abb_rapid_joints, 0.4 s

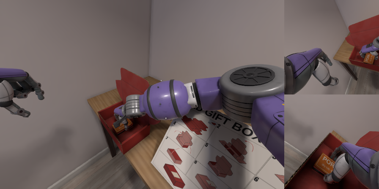R joints 124 5 -117 87 58 -37 59, 539 146 40, 7 1 -100, 69 72 6, 58, tips 16 8 125, 20 82 126, 4 81 126, -12 81 122. L joints 80 110 -26 141 83 -68 55, 383 336 284, 14 2 -99, -97 -17 -14, 30, tips 15 -16 125, 15 -78 126, 6 -43 74, -10 -40 66. Torso joints 393. Base. Head 6 34. Camera 186 9 471, 82 8 -56, 10 -100 0
T_ROB_R: MoveAbsJ [124.4,4.6,-116.6,86.8,57.5,-36.9,59.0], vmax, fine, tool0;
T_ROB_R: g_MoveTo 58.1;
T_ROB_R: Set_thumb [16.2,8.3,124.5];
T_ROB_R: Set_index [20.5,81.6,125.7];
T_ROB_R: Set_middle [4.2,81.2,125.9];
T_ROB_R: Set_ring [-11.9,81.3,121.7];
T_ROB_L: MoveAbsJ [80.2,109.9,-25.7,140.6,83.3,-68.0,54.9], vmax, fine, tool0;
T_ROB_L: g_MoveTo 29.6;
T_ROB_L: Set_thumb [15.4,-15.8,124.5];
T_ROB_L: Set_index [15.1,-77.7,125.5];
T_ROB_L: Set_middle [6.0,-43.2,74.0];
T_ROB_L: Set_ring [-10.0,-39.8,65.9];
Set_torso [393.2];
Set_base [0.0,0.0,0.0];
Set_head [5.6,34.4];

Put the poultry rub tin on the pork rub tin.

T_ROB_R: MoveAbsJ [133.0,7.2,-113.6,91.2,68.9,-39.1,53.6], vmax, fine, tool0;
T_ROB_R: g_MoveTo 87.9;
T_ROB_R: Set_thumb [15.2,-5.2,124.5];
T_ROB_R: Set_index [20.5,97.7,125.8];
T_ROB_R: Set_middle [4.2,98.2,125.9];
T_ROB_R: Set_ring [-12.0,98.8,121.8];
T_ROB_L: MoveAbsJ [80.0,109.8,-26.0,140.8,83.0,-67.9,55.1], vmax, fine, tool0;
T_ROB_L: g_MoveTo 29.9;
T_ROB_L: Set_thumb [15.2,-15.3,124.4];
T_ROB_L: Set_index [14.9,-77.8,125.3];
T_ROB_L: Set_ring [-10.0,-40.2,65.4];
Set_torso [394.7];
Set_base [0.0,0.1,0.0];
